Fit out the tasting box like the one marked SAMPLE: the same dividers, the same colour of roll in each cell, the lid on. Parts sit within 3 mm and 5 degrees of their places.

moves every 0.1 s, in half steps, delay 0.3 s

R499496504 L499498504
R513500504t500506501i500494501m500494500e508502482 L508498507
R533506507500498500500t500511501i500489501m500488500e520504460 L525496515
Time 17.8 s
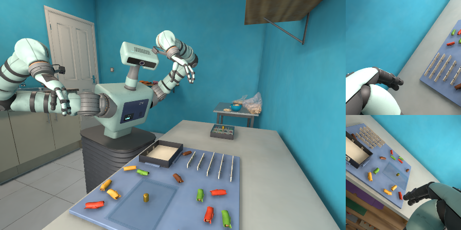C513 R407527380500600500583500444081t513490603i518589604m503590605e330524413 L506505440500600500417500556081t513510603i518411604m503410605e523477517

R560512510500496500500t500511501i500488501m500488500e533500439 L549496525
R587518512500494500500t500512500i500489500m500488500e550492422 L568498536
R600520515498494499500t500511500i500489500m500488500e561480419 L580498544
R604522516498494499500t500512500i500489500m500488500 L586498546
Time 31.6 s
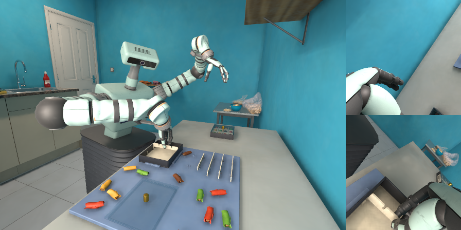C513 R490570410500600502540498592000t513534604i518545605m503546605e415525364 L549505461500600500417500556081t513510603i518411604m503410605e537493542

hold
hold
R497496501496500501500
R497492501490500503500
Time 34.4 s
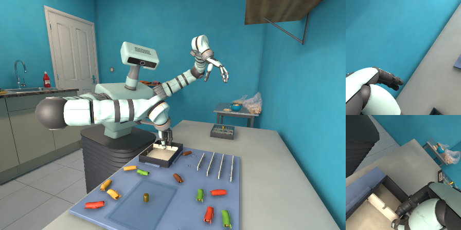C513 R490571410500600500541500591000t513534604i518545605m503546605e415525364 L549505461500600500417500556081t513510603i518411604m503410605e537493542

hold
hold
R499502502
R499508502t500503499i500498499
R497508501t500501500i500499500m500499500
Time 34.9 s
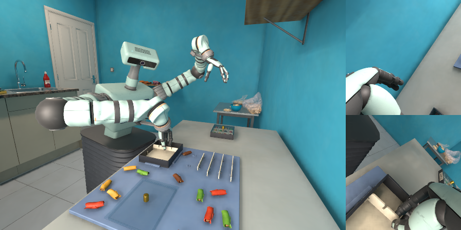C513 R490571410500600500541500591000t513534604i518545605m503546605e415525364 L549505461500600500417500556081t513510603i518411604m503410605e537493542

Rt500499500i500501500m500501500
R499498502t500499500i500501500m500502500
Rt500498500i500502500m500502500
Rt500497500i500503500m500503500
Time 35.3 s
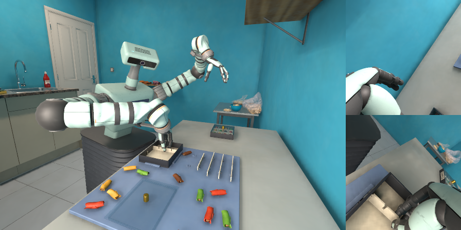C513 R490573410500600500541500591000t512533604i518545606m503547606e415526364 L549505461500600500417500556081t513510603i518411604m503410605e537493542

R497494501t500496500i500504500m500504500
R497478501i500505500
R499462502500502500500i500503500
R507460498500514500500t500498501i500503500
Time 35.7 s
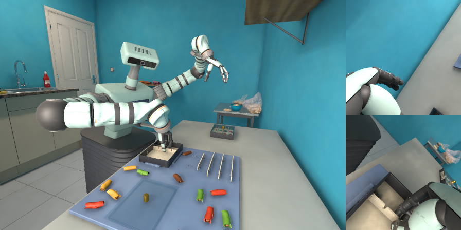C513 R490573410500600500541500591006t512530604i518548606m503550605e415526364 L549505461500600500417500556081t513510603i518411604m503410605e537493542

R513466494500526500500i500501500m500501500
R519478487500532500500
R524488485500536500500t500499500
R527494484500536500500
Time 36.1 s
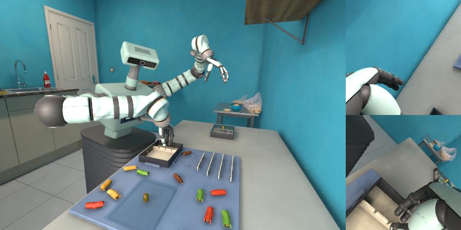C513 R492566410499600500550500587012t512527605i518552606m503552606e414523365 L549505461500600500417500556081t513510603i518411604m503410605e537493542

R527496484501536498500
R529496484499536497500
R528496486498536499500e509486503
R526498486500536500500
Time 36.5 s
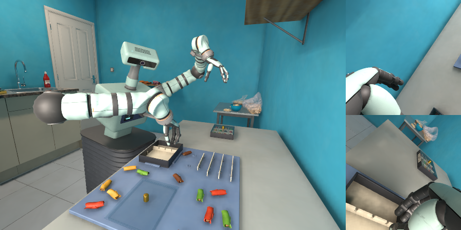C513 R498564406499600501571500570013t512527605i518552606m503552606e414521365 L549505461500600500417500556081t513510603i518411604m503410605e537493542

R527496484500534500500
R527498484498536499500
R529496484499536497500
R529496484501536498500
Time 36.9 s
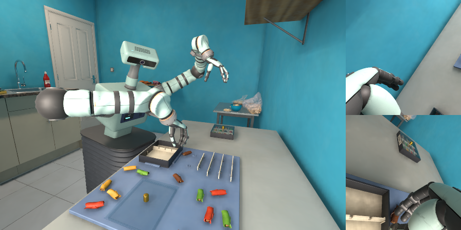C513 R504564402499600501587500548013t512526605i518552606m503552606e416519366 L549505461500600500417500556081t513510603i518411604m503410605e537493542

R527496484498536499500
R527498484498536499500
R526496486499536497500
R526498486500536500500
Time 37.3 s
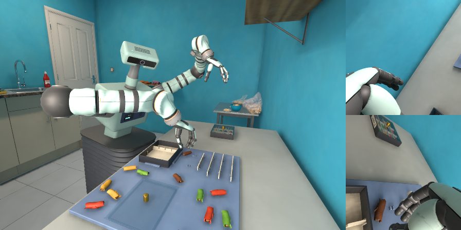C513 R511564398500600500597500523013t512526605i518552606m503552606e419517366 L549505461500600500417500556081t513510603i518411604m503410605e537493542

R527496484500536500500
R529498484498536499500
R526500486498534499500
R524504485498532499500
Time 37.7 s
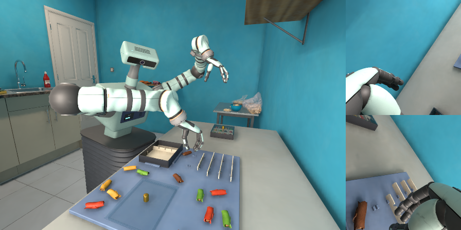C513 R517564394500600501600500495013t512526605i518552606m503552606e425515368 L549505461500600500417500556081t513510603i518411604m503410605e537493542

R521506488498530499500
R515504492501524498500
R508502494501516498500
R503500497
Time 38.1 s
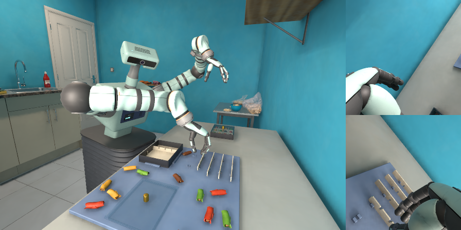C513 R523566391500600500596500471013t512526605i518552606m503552606e431515370 L549505461500600500417500556081t513510603i518411604m503410605e537493542

hold
hold
hold
hold
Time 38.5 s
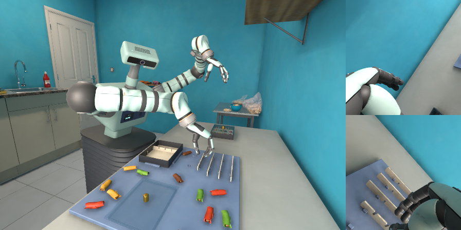C513 R524567390500600500593500464013t512526605i518552606m503552606e433515370 L549505461500600500417500556081t513510603i518411604m503410605e537493542

R497514503e506506500
R496532505t501504500i500496500m500497500e510508501
R497530501t501506500i500494500m500494500e509518499
R499518502i500494500e510512501
Rt500505500i500494500m500494500e508510501
R497498501t500505500i500494500m500494500
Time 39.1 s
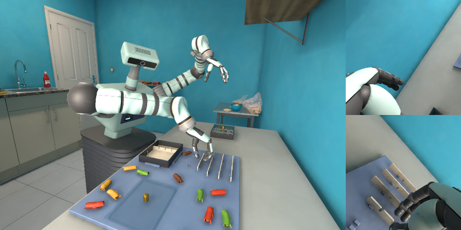C513 R524572390500600500593500464008t513529605i518549606m503550606e433516370 L549505461500600500417500556081t513510603i518411604m503410605e537493542

R497498501t500503499i500496499m500499499
Rt500505498i499496498m500499499
Rt500506497i499497498m501499498
R497496501i499498498
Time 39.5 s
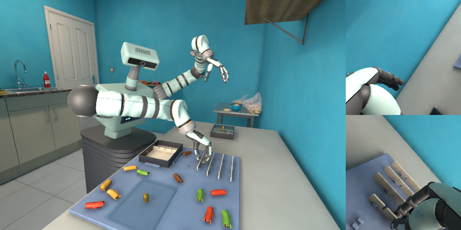C513 R524573390500600500593500464000t513533605i518544606m503545606e434517370 L549505461500600500417500556081t513510603i518411604m503410605e537493542

R497484501499498502500t501506498
R496470501500494500500
R493464502500482500500
R488466504498472499500
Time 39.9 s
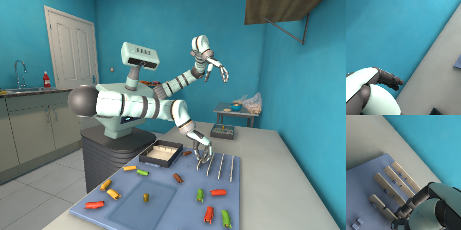C513 R524572390500600500594500465000t513533604i517543606m504545605e434517370 L549505461500600500417500556081t513510603i518411604m503410605e537493542

R481470506498466499500
R473478506500464500500
R468484506500464500500
R466488507500464500500
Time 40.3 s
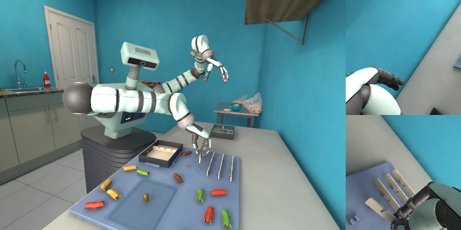C513 R522566391500600499598500483000t512532604i517543606m504545605e429515369 L549505461500600500417500556081t513510603i518411604m503410605e537493542

R465492509500462500500
R465496509500464500500
R465496509499464502500
R465496509499464502500
